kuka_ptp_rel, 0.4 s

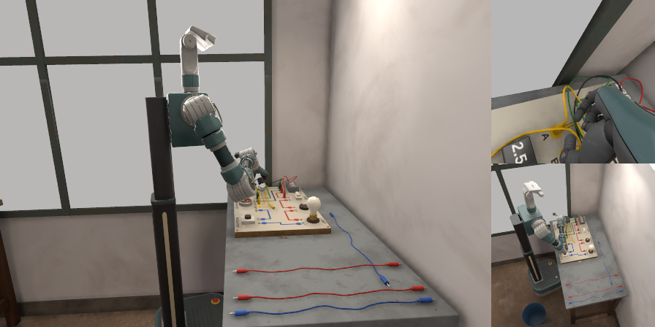R joints 24 9 -65 105 6 -73 45, 399 172 860, -6 12 -99, 89 46 1, 11, tips 18 29 107, 17 65 108, 6 44 74, -10 40 64, -21 39 59. Torso joints 788. Base. Camera -76 -1246 1323, 27 94 -22, 96 -28 -2

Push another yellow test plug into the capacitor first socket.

PTP_REL {A1 3.18, A2 5.79, A3 0.10, A4 10.69, A5 -1.03, A6 -13.22, A7 -1.72}
GRIP(9.7)
SET_ring({ring_x 0.0, ring_y -0.2, ring_z 2.2})
